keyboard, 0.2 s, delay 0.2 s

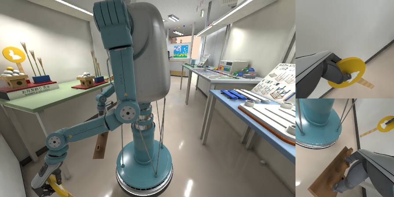R -394 538 801, -18 90 40, 10 42 -90, 78, tips 15 3 125, 22 97 127, 5 96 126. L -396 501 287, 8 98 17, 56 -18 81, 3, tips 16 -37 125, 22 -55 126, 4 -56 125. Base. Camera 1036, -1 37 93, 100 1 0

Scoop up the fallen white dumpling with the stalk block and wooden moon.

R> d1 r1 s1 x15 L> x3
